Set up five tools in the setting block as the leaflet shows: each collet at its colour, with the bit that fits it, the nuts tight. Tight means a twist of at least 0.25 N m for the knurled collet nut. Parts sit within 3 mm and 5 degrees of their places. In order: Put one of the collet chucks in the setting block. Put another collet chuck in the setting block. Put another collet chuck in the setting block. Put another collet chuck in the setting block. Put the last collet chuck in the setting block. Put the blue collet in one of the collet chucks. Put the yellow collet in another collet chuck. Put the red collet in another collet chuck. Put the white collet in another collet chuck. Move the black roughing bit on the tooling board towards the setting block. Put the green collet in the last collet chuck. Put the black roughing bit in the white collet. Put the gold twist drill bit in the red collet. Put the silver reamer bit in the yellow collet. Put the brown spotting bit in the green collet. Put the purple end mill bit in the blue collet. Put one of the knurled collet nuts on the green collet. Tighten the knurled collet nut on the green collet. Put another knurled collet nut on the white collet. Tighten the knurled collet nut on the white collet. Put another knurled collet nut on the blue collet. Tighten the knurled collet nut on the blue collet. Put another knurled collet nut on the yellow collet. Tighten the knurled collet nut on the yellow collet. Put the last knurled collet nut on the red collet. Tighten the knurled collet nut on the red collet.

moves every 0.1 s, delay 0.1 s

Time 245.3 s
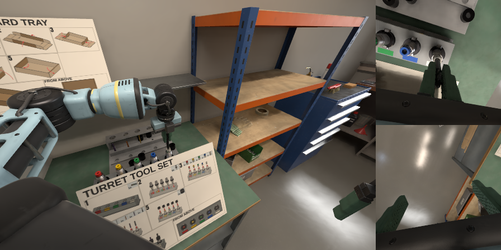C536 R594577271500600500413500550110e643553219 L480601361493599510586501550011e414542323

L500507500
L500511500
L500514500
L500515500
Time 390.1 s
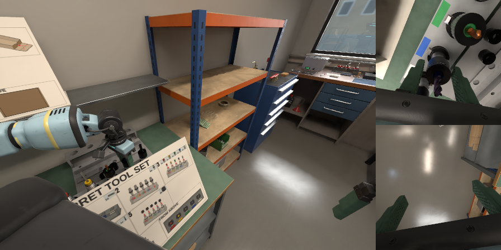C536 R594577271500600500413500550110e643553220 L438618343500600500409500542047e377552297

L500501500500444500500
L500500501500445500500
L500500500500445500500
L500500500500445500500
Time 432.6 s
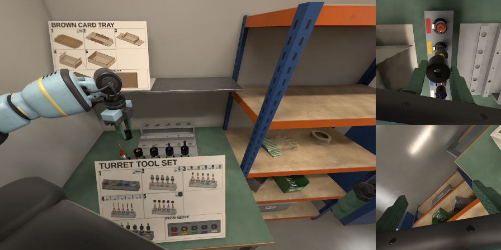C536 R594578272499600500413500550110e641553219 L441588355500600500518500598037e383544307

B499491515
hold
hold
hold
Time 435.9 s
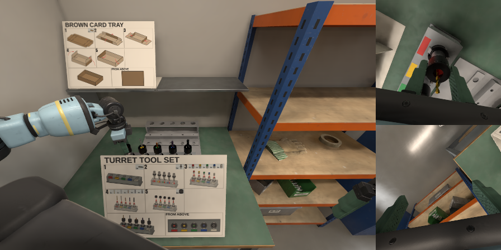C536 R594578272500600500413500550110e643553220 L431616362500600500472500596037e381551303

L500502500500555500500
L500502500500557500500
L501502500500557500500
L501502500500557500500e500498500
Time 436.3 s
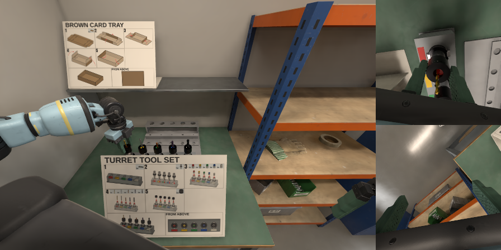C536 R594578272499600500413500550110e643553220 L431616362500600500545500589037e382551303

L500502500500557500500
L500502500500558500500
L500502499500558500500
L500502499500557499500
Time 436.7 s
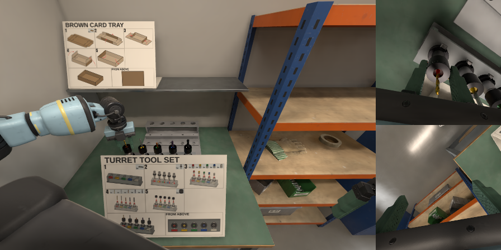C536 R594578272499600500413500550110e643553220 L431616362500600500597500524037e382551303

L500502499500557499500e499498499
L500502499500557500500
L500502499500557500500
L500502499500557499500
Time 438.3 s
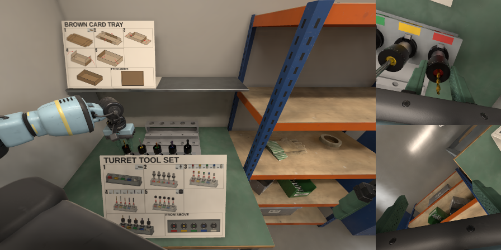C536 R594577271499600500413500550110e643553220 L431616361500600500400500505037e381550303

L500502500500534500500
hold
hold
hold
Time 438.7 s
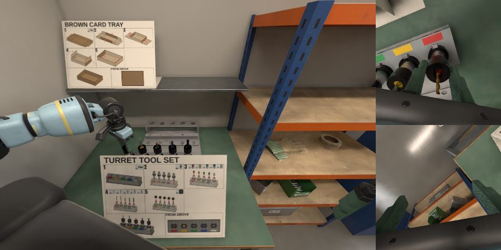C536 R594577271500600500413500550110e643553220 L431616361500600500416500554037e381551303

L500502500500500500510
hold
hold
hold
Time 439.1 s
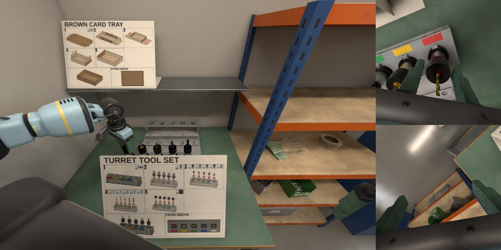C536 R594577271499600500413500550110e643553220 L431616361500600500416500554047e381551302

L500500500500487500500
L500501500500464500500e501497501
L500503501500448500500
L500503501500442500500
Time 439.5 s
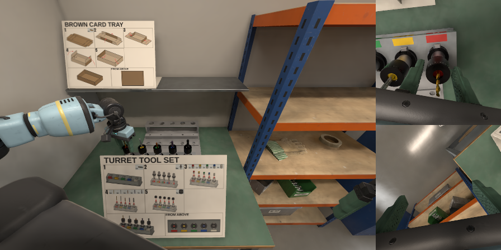C536 R594577271500600500413500550110e643553220 L431616361500600500402500521047e381551303

L500503500500442500500
L500501500500442500500
L500500500500442499500
L500500500500442499500e500497500
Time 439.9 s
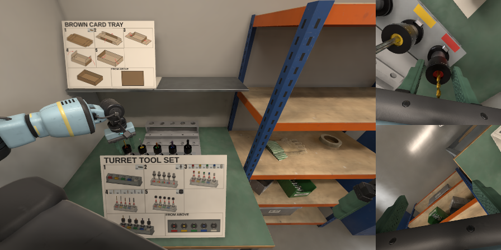C536 R594577271500600500413500550110e643553220 L431617362500600500421500438047e382551303

L500501499499442500500
L501500500499442500500
L500501500500442500500
L500500500500442500500
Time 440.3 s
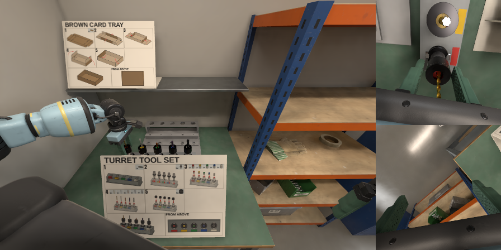C536 R594578272500600500413500550110e643553220 L431618362500600500498500400047e382551303

L500500500500442500500
L500500500500442500500e500498500
L500500500500442500500
L500500500500442500500
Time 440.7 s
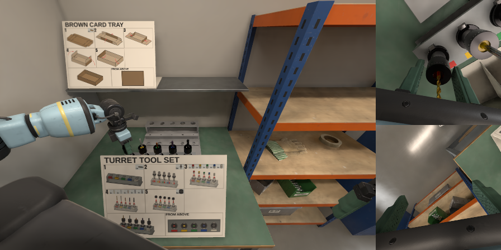C536 R594578272500600500413500550110e643553220 L431618362500600500575500434047e382551303

L500500500499442500500
L500500500499442500500
L500500500500442500500e500498500
L500500500500442500500
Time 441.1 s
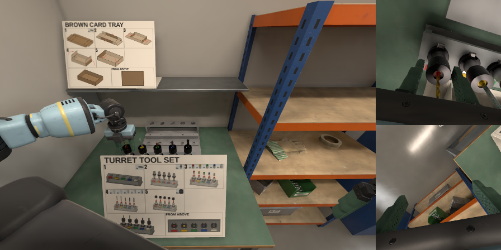C536 R594578272500600500413500550110e643553220 L431618362500600500599500516047e382552303

L500500500500442500500
L500501500499442500500
L500500500499442500500
L500500500500442500500e500498500
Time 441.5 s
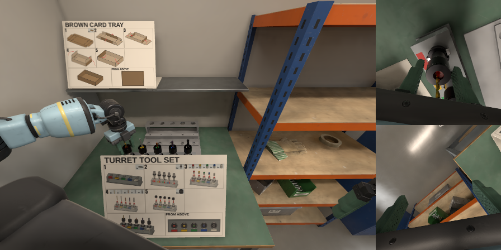C536 R594578272500600500413500550110e643553220 L431618362500600500550500586047e382552303

L500500500500456500460
L500499500500479500460
L500501500499494500460
L500501500
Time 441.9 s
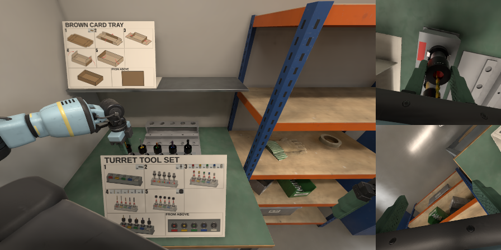C536 R594578272500600500413500550110e643553220 L431618362500600500501500600037e382551303

L500501500500514500500
L500501500500537500500
L500501500500552500500
L500501500500557500500
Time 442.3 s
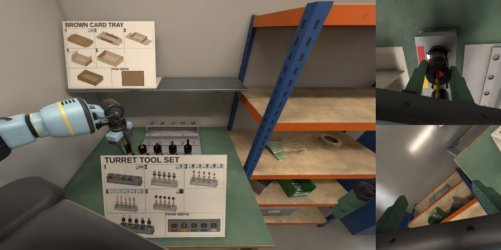C536 R594578272499600500413500550110e643553220 L431618362500600500536500593037e382551303

L500501500500558500500e500498500
L500501500500558500500
L500501500501558500500
L500501500501558500500
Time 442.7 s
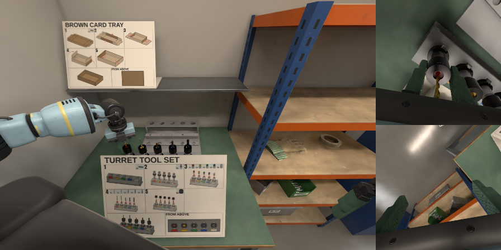C536 R594578272500600500413500550110e643553220 L431618362500600500598500522037e382551303

L500501500501558500500
L500501500500558500500e500497500
L500501500500558500500
L500501500500558500500
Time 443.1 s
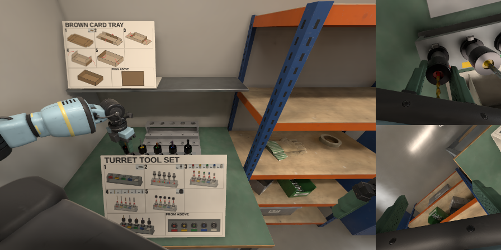C536 R594578272500600500413500550110e643553220 L431618362500600500579500439037e382551303

L500501500500558500500
L500501500501558500500
L500501500501558500500
L499501500500558499500e499498499
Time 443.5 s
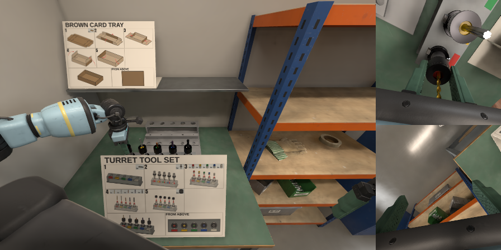C536 R594578272499600500413500550110e643553220 L431618362500600500504500400037e382552303

L499501500500558499500
L500501500501558500500
L500501500501558500500
L500501500500558500500
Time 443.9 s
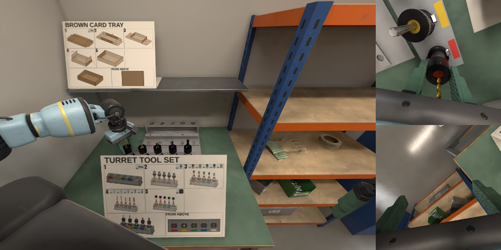C536 R594578272499600500413500550110e643553220 L431618362500600500433500426037e382551303

L500501500500558500500e500498500
L500501500500558499500
L500501500500558499500
L500501500500558499500
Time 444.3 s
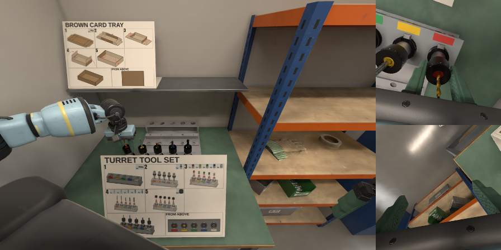C536 R594578272500600500413500550110e643553220 L431618362500600500401500515037e382551303

L500501500500545499500
L500501500500521500500
L500501500500505500500
hold
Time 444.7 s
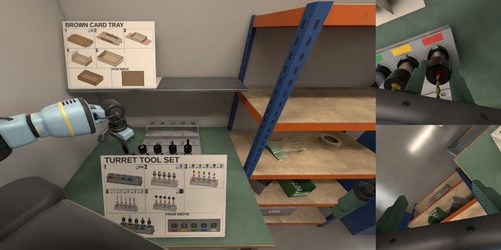C536 R594578272499600500413500550110e643553220 L431618362499600500415499553037e382552303

hold
L500501500500500499510
hold
hold
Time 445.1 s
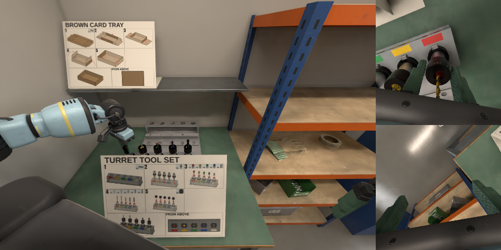C536 R594578272499600500413500550110e643553220 L431618362500600500415500553046e382552303

hold
L500499500500486500500
L500499500500464500500e500497500
L500500500500448500500
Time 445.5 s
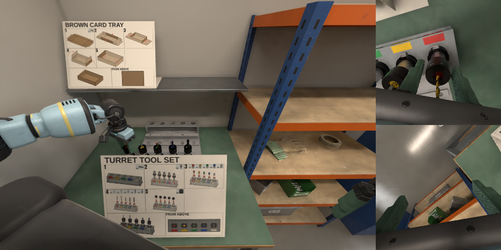C536 R594578272500600500413500550110e643553220 L431618362500600500408500539047e382552303

L501500500500443500500
L500501500499443500500
L500500500499443500500
L500500500500443500500e500498500
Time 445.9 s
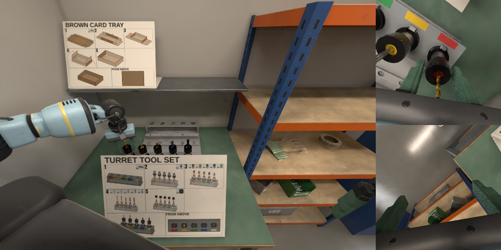C536 R594578272500600500413500550110e643553220 L431618362500600500410500456047e382552303

L500500500500443500500
L500500500500443500500
L500501500500443500500
L500500500500443500500
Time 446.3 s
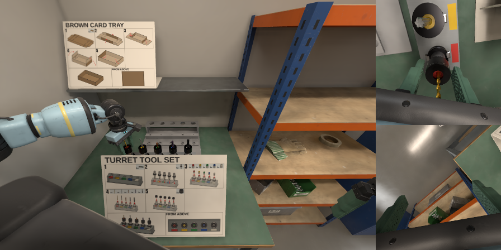C536 R594578272500600500413500550110e643553220 L431618362500600500475500403047e382552303

L500499500500443500500e500498501
L500500500500443500500
L500500500500443500500
L500499500500443500500
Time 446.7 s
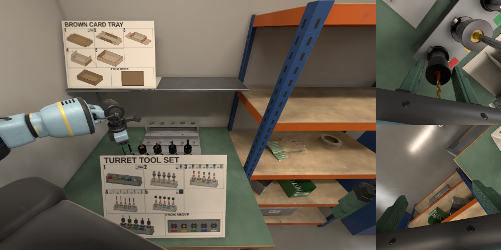C536 R594577271499600500413500550110e643553220 L431618361500600500557500418047e382551303

L500501500499442500500
L500501500500442500500e501498501
L500500500500443500500
L500499500500443500500
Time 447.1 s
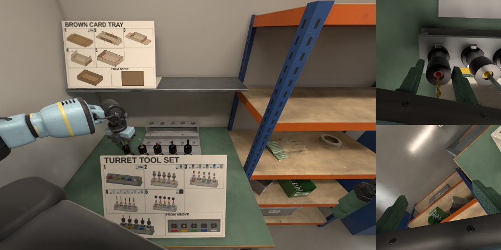C536 R594577272500600500413500550110e643553220 L431618362500600500600500502047e382551303

L500500500499443500500
L500500500500443500500
L500500500500443500500
L500500500500443500500e501497501
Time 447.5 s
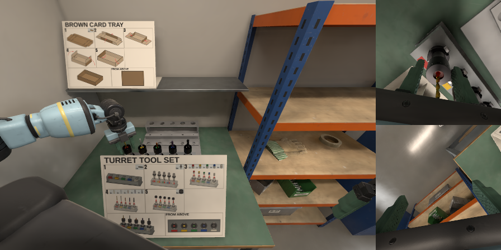C536 R594578272499600500413500550110e643553220 L431618362500600500571500570047e382552303

L500500500499443500500
L500500500500456500460
L500501500500479500460
L500500500500494500460
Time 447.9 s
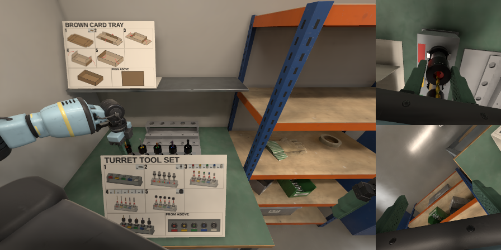C536 R594578272499600500413500550110e643553220 L431618362500600500508500600036e382551303

hold
L500500500500514500500
L500500500500537500500
L500500500500552500500
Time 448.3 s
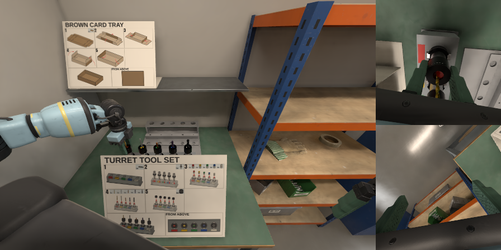C536 R594578272500600500413500550110e643553220 L431618362500600500522500598036e382551303

L500500500500556500500
L500500500500557500500e500497500
L500500500500557500500
L500500500500557500500
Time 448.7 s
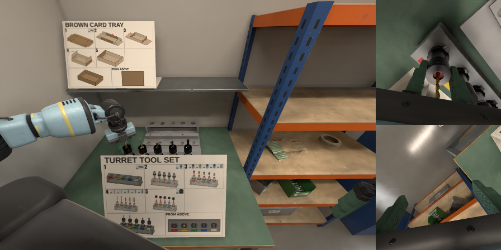C536 R594578272500600500413500550110e643553220 L431618362500600500592500538036e382551303

L500500500500557500500
L500500500500557500500
L500500500500557499500
L500500500500558499500e499497499
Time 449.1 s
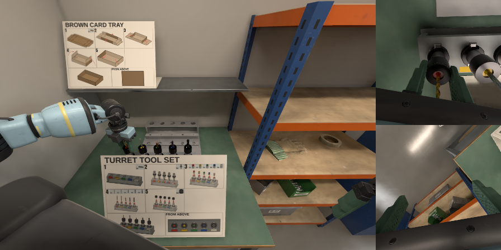C536 R594578272500600500413500550110e643553220 L431618362500600500594500465036e382552303

L500500500501558499500
L500500500501557500500
L500500500500557500500
L500500500500557500500
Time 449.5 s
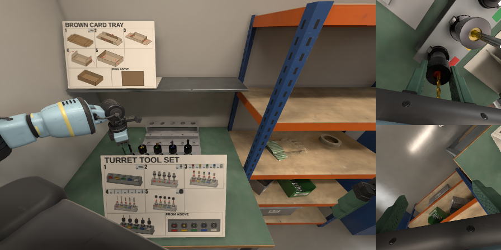C536 R594578272499600500413500550110e643553220 L431618362500600500534500406036e382551303

L500500500500557499500
L500500500500558499500e500497500
L500500500500557500500
L500500500500557500500
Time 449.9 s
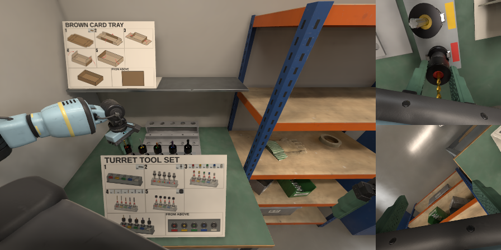C536 R594578272500600500413500550110e643553220 L431618362500600500441500419036e382551303

L500500500500557500500
L500500500500557499500
L500500500500558499500
L500500500500558500500e500497501
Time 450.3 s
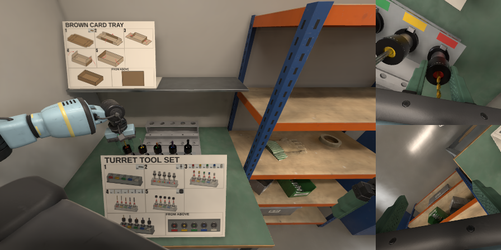C536 R594578272500600500413500550110e643553220 L431618362500600500402500482036e382552303

L500500500500557500500
L500500500500544500500
L500500500500522500500
hold
